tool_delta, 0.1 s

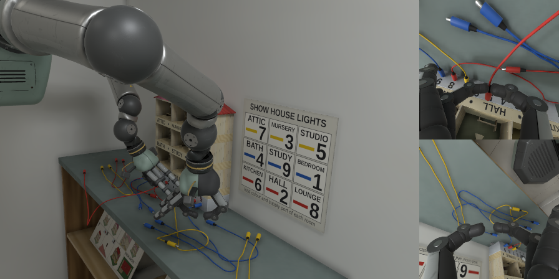R -5 411 834, 4 97 26, -98 -1 18, 12, tips 0 -16 129, 23 101 130, 0 14 131, -23 101 131. L -152 490 1220, 46 88 14, -62 21 75, 1, tips 0 11 128, 23 -89 140, 0 -8 130, -23 -88 140. Base. Camera 542, 1 25 97, 100 -4 0

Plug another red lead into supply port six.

R500500500500500500501t500500500i500501499m500500500r500501499 L502483524507505508499t500499499i500500500m500503498r500500500 B500500500
